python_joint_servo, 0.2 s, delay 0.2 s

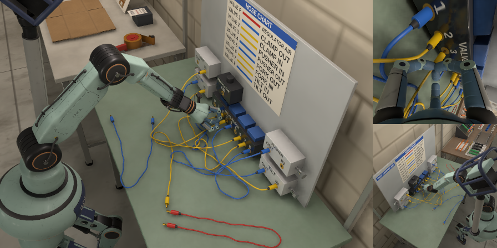R joints -32 35 100 65 -27 -4, 596 289 39, 76 6 -65, 52 -65 55, 1, tips 0 -9 133, 6 4 130, -8 7 134. Torso joints 221. Base. Camera 447 -811 1105, 1 72 -70, 100 -2 0
arm.servo_j([-0.560, 0.615, 1.750, 1.137, -0.463, -0.078])
arm.gripper.move(0.001)
arm.move_thumb(0.000, -0.009, 0.133)
arm.move_index(0.006, 0.004, 0.130)
arm.move_middle(-0.008, 0.007, 0.134)
torso.move(0.221)
base.move(0.000, 0.000, 0.000)

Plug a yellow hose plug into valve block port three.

arm.servo_j([-0.557, 0.637, 1.704, 1.154, -0.459, -0.107])
arm.gripper.move(0.000)
arm.move_thumb(0.000, 0.000, 0.127)
arm.move_index(-0.001, 0.000, 0.125)
arm.move_middle(0.004, -0.002, 0.124)
